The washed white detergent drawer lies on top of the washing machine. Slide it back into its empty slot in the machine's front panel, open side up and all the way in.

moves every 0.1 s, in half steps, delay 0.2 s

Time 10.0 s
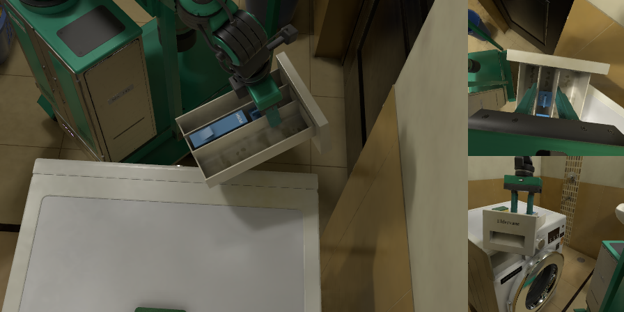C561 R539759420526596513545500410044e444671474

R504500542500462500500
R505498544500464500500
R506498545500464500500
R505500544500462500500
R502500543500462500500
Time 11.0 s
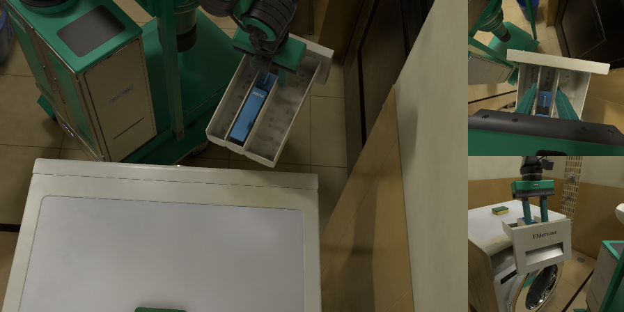C561 R540760443511596526591501459044e451670480

R504514542500464500500
R504544535498468501500
R502576523496474501500
R501600512494484502500
R500604497493494500500e517516492
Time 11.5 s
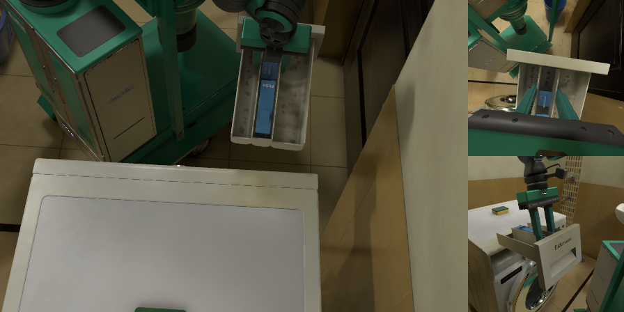C561 R540767452502596528600501490044e456671484

R501606492492500499500e512520483
R499604486488500501500e512522483
R499596476483500500500e518520491
R500582467478500501500e521516502
R500554467480500500500
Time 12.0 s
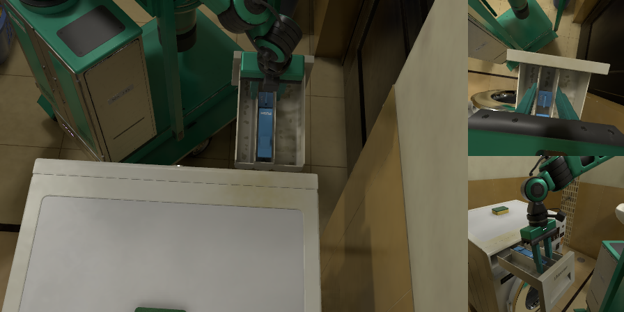C561 R540794451500598520600501495044e465676485

R499530476486500501500
R501510484490502500500
hold
hold
R501498502
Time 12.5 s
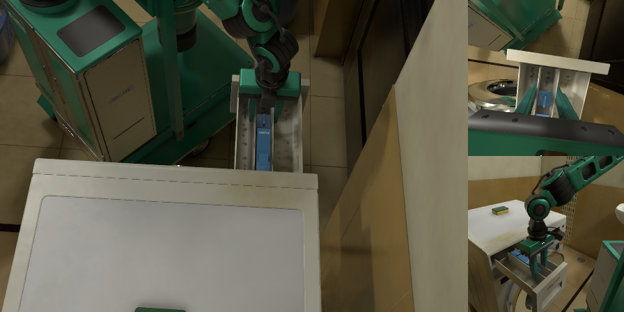C561 R540806444500600507600500495044e471679487

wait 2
R501496492501498502500
R500496480
R501496472
R501496472
R500496467
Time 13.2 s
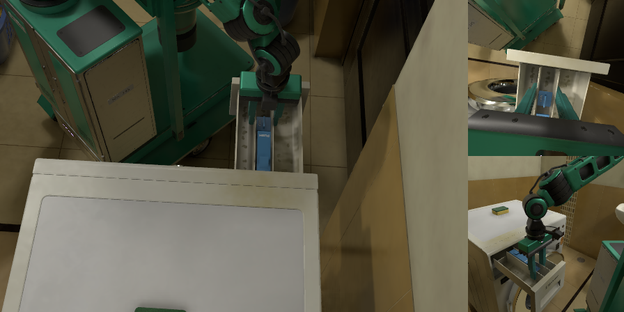C561 R540805442499600507600501495044e471680487

R499496466
R500496463
R500496457
R499496448
R498498441
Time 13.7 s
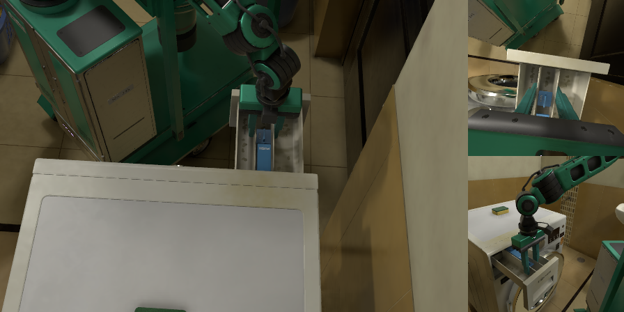C561 R539805433499600507600501495044e472683483

R497494432
R496494428498500501500
R499496428
R498496434
R501498452
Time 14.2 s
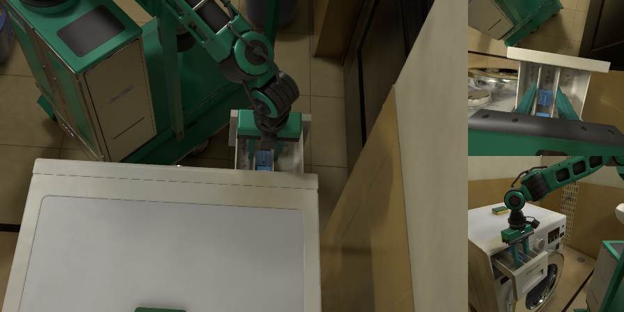C561 R538804417500600508600500495044e472690475

R500496467
R501498484
hold
hold
hold
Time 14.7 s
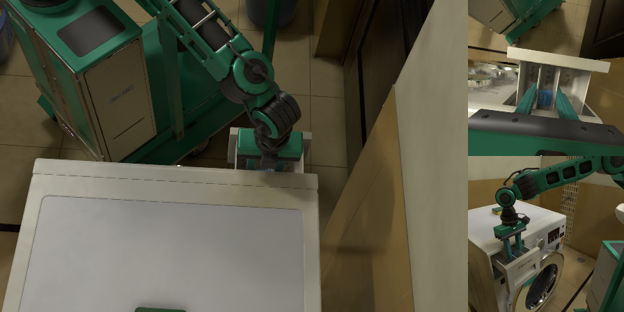C561 R538805407500600508600501495044e473697470

R500498500500500500514
hold
hold
hold
hold
hold
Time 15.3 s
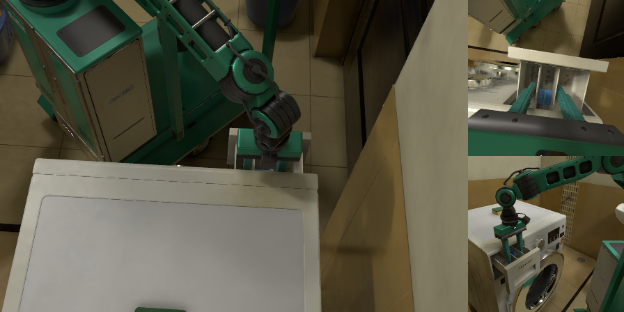C561 R538804407500600507600501496058e473697470

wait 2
R503500500
R503496500e483502480
R501480502
R500458500
R502434499
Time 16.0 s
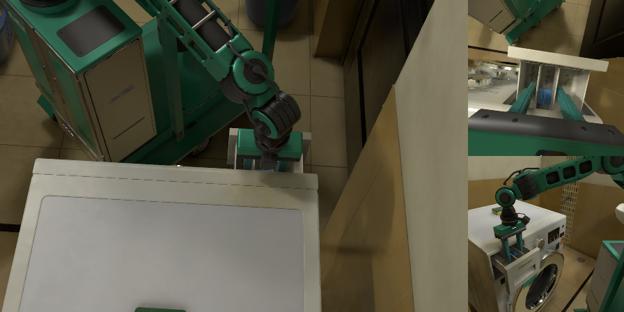C561 R539804407500600508600501496058e473697470

R502422503497500500500
R502424519494500495500
R503438538487502490500
R504456562479502486500
R507478582474502482500e433398568
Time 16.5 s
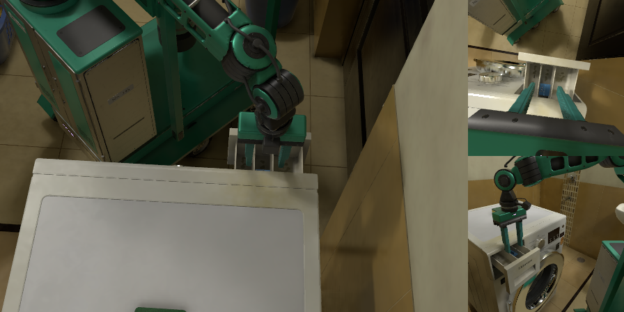C561 R539789408501600505600499495058e469689474

R506486591471504482500e426408561
R503492588471504482500e432424556
R504518569475502484500
R504546545483502488500
R502568516e499510478
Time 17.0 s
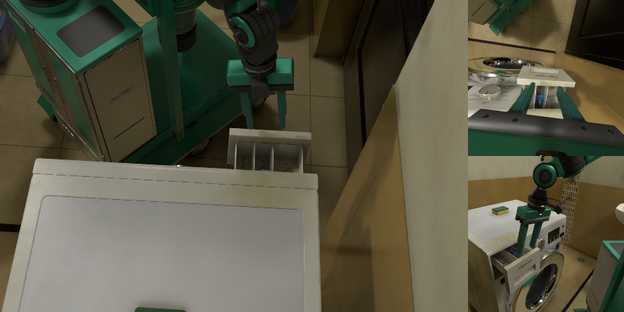C561 R539782428517597482598482495058e455665492

R500572487497500500500e502530449
R499548456e497532442
R500516440500500500500
R496500428
R498498427
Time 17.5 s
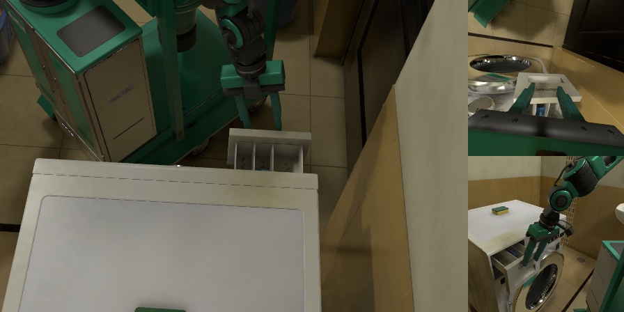C561 R539796430522594475597476496058e456667489

R497498430
R500500433
R498498441
R500500453
R500500463
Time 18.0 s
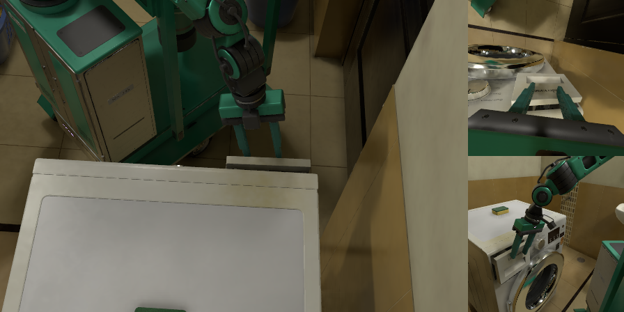C561 R539796411522594475597476496058e457673481

R500500473
R502498486
hold
hold
R497496490
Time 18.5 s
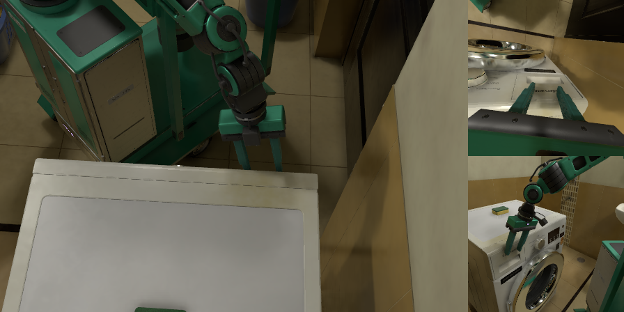C561 R538796404522595476597476496058e458676477

R501484502
R503470518
R505450536
R506434548
R504424549
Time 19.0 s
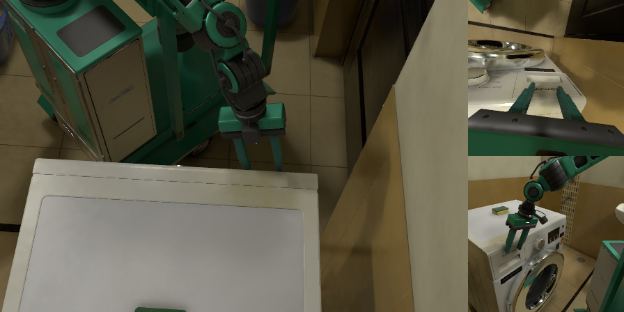C561 R538793405522594475597476495058e457675479

R503430548
R503444538
R505462526
R504480515
hold
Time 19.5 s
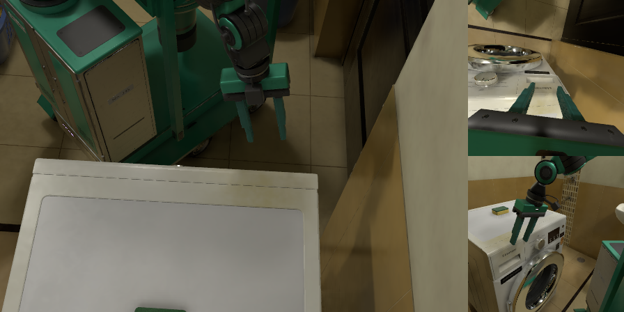C561 R539777416523594474597476496058e452665489

hold
hold
hold
R503498500
hold
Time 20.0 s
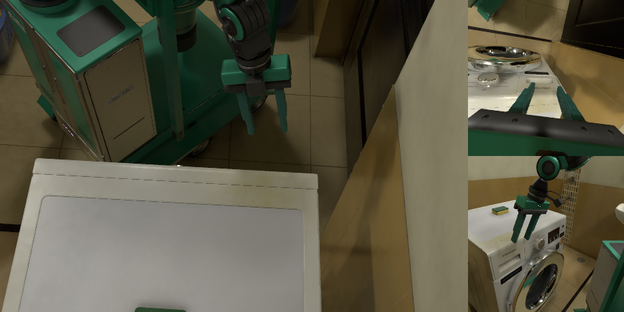C561 R539774418522594475597476496058e452664491

hold
hold
hold
hold
hold
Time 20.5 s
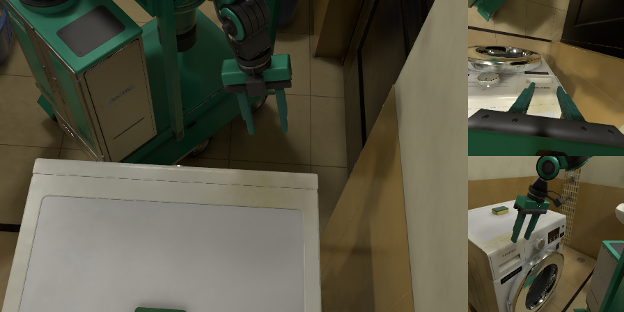C561 R539774418522594475597476496058e452664491

hold
hold
hold
hold
hold
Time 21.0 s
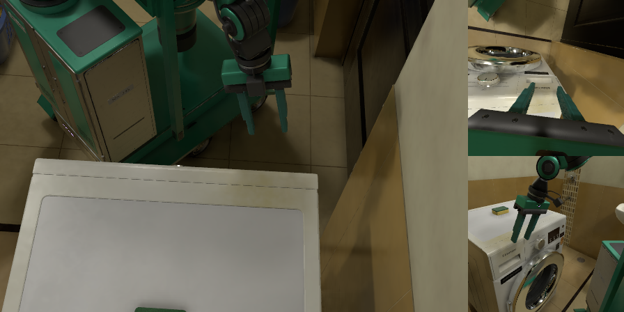C561 R539774418522594475597476496058e452664491

hold
hold
hold
hold
hold
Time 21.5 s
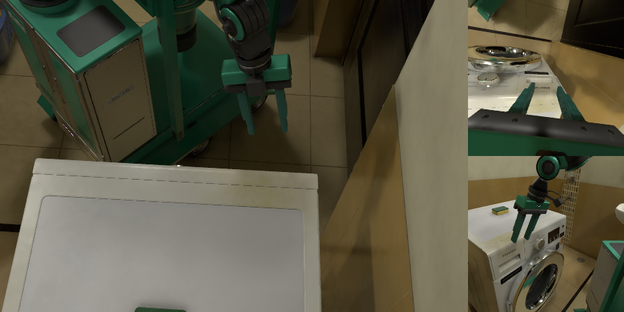C561 R539774418522594475597476496058e452664491

done
